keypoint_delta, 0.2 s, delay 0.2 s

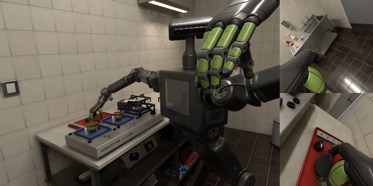R -347 471 1284, 0 100 0, -79 0 -61, 52, tips 15 12 124, 24 80 126, 6 79 125, -9 40 61, -21 40 55. L 145 48 312, 0 100 0, 89 0 46, 96, tips 15 12 123, 21 -106 124, 4 -106 125, -13 -107 122, -28 -104 102. Base. Camera 1350, -1 21 98, 100 6 0

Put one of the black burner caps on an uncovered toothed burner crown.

R500479498487499492511499509t501521497i499488499m500489498r499501495l500500497 L500500500499500500499500500 B500500500
